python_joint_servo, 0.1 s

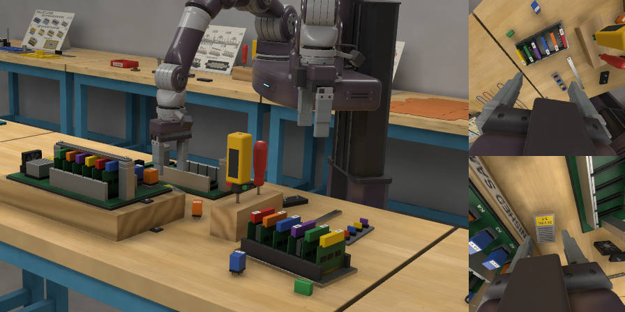R joints -44 59 15 71 1 34 104, 406 146 951, 0 1 -100, -88 -48 0, 59. L joints 72 19 12 111 0 37 -71, 174 529 1137, 0 0 -100, 0 -100 0, 94. Torso joints 869. Base. Camera 624 1849 1415, -21 -95 -24, -98 21 4
right.servo_j([-0.762, 1.038, 0.268, 1.245, 0.017, 0.587, 1.814])
right.gripper.move(0.059)
left.servo_j([1.248, 0.340, 0.218, 1.943, -0.001, 0.642, -1.248])
left.gripper.move(0.094)
torso.move(0.869)
base.move(0.000, 0.000, 0.000)

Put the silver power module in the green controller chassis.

right.servo_j([-0.766, 1.045, 0.267, 1.238, 0.004, 0.584, 1.854])
left.servo_j([1.248, 0.341, 0.217, 1.942, 0.000, 0.642, -1.248])
